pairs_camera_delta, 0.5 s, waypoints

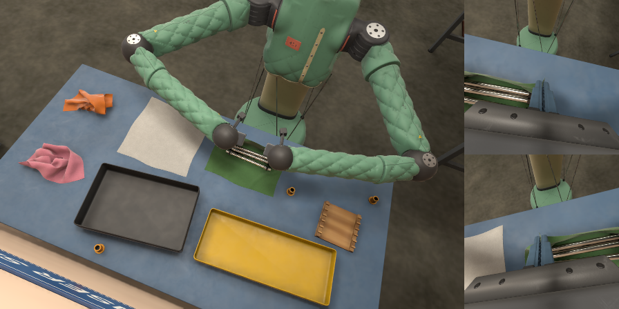R 6 -83 1185, 13 -11 99, 93 36 -9, 2. L 187 -12 1168, 13 -11 99, 93 36 -8, 2. Base. Camera 1089, 9 -44 -89

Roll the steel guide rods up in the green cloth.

R: position x=-7 y=+16 z=-9 rotation rx=+4.5 ry=+1.7 rz=-0.4 grip=-2 | L: position x=-7 y=+16 z=-9 rotation rx=+4.2 ry=+1.8 rz=-0.5 grip=+1 | base forward=+0 left=+0 turn_left=+0.0
